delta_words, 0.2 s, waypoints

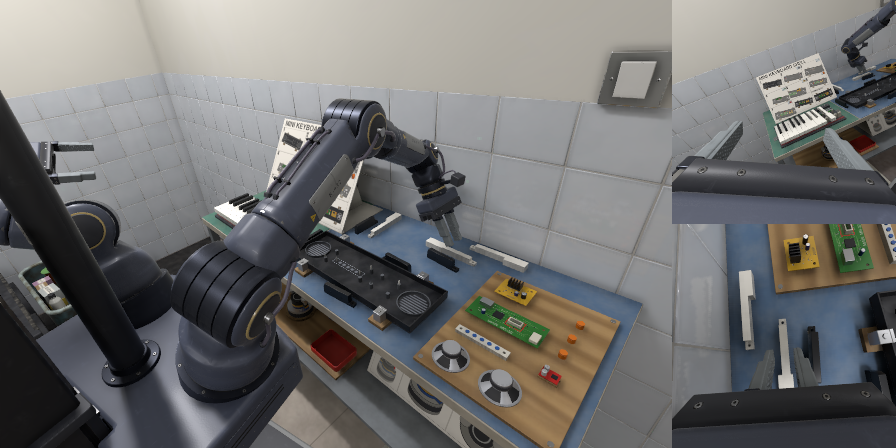R 248 505 733, 32 87 -38, -76 0 -65, 26. L -666 249 848, 84 22 49, 39 38 -84, 110. Base. Camera 546, -5 51 86, 100 10 0

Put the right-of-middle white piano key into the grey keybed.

R right 6 down 27 near 6 tipaway 0 L right 1 tipaway 0 B500500501
